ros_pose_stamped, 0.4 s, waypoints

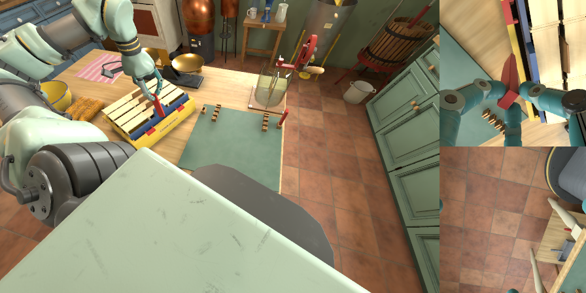R 290 -459 1138, 0 0 -100, 0 100 0, 142, tips 0 -82 147, 71 41 147, -71 41 147. L 323 486 1035, 0 0 -100, -18 98 0, 16, tips 0 16 146, 15 -9 146, -13 -7 146. Base. Head 32 59. Camera 81 36 1402, 43 27 -86, 53 -85 0
right_pose: {position: {x: 0.2903, y: -0.4595, z: 1.1375}, orientation: {x: 0.000, y: -1.000, z: -0.002, w: 0.000}}
right_gripper: {position: 0.1421}
right_thumb: {thumb_x: 0.0000, thumb_y: -0.0819, thumb_z: 0.1467}
right_index: {index_x: 0.0707, index_y: 0.0408, index_z: 0.1467}
right_middle: {middle_x: -0.0707, middle_y: 0.0408, middle_z: 0.1467}
left_pose: {position: {x: 0.3233, y: 0.4859, z: 1.0345}, orientation: {x: 0.088, y: -0.996, z: -0.001, w: 0.000}}
left_gripper: {position: 0.0160}
left_thumb: {thumb_x: 0.0000, thumb_y: 0.0158, thumb_z: 0.1463}
left_index: {index_x: 0.0146, index_y: -0.0085, index_z: 0.1463}
left_middle: {middle_x: -0.0135, middle_y: -0.0074, middle_z: 0.1457}
base: {forward: 0.0000, left: 0.0000, turn_left: 0.000}
head: {pan: 0.564, tilt: 1.033}

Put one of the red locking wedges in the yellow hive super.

right_pose: {position: {x: 0.2902, y: -0.4595, z: 1.1375}, orientation: {x: 0.000, y: -1.000, z: -0.002, w: 0.000}}
right_thumb: {thumb_x: 0.0000, thumb_y: -0.0818, thumb_z: 0.1467}
right_middle: {middle_x: -0.0707, middle_y: 0.0408, middle_z: 0.1468}
left_pose: {position: {x: 0.2731, y: 0.5052, z: 1.0400}, orientation: {x: 0.334, y: -0.942, z: -0.002, w: 0.001}}
left_gripper: {position: 0.0122}
left_thumb: {thumb_x: 0.0000, thumb_y: 0.0143, thumb_z: 0.1454}
left_index: {index_x: 0.0122, index_y: -0.0070, index_z: 0.1448}
left_middle: {middle_x: -0.0126, middle_y: -0.0074, middle_z: 0.1452}
base: {forward: 0.0000, left: -0.0002, turn_left: 0.000}
head: {pan: 0.562, tilt: 1.033}
